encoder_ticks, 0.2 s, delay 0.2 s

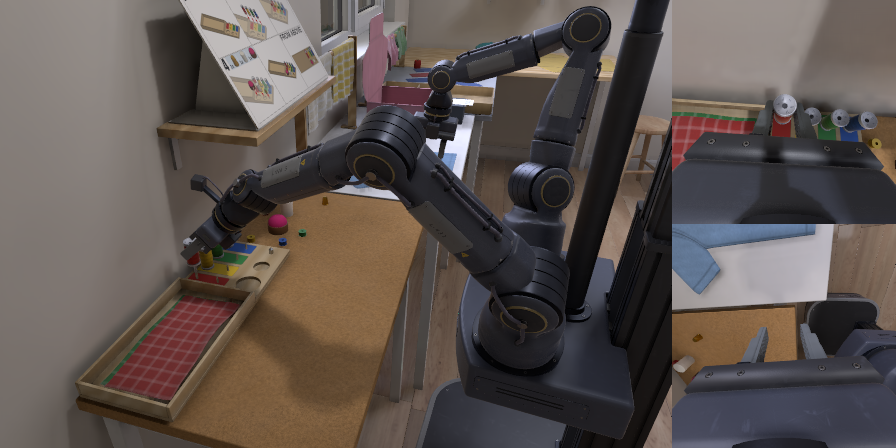R joints -31 -6 -38 115 -25 64 87, 344 -323 892, 9 0 -100, -99 -9 -9, 46. L joints -2 41 2 80 -67 22 -125, 712 217 853, 73 6 -68, 8 -100 0, 27. Torso joints 363. Base. Camera 104 907 1405, 33 -80 -50, -93 -37 -1
1690,1978,1612,3352,1760,2781,3037,46,2028,2520,2076,2963,1280,2302,626,27,363,0,0,2048

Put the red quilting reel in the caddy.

1690,1978,1612,3352,1760,2781,3037,46,2014,2526,2057,2966,1262,2297,653,24,363,0,0,2048
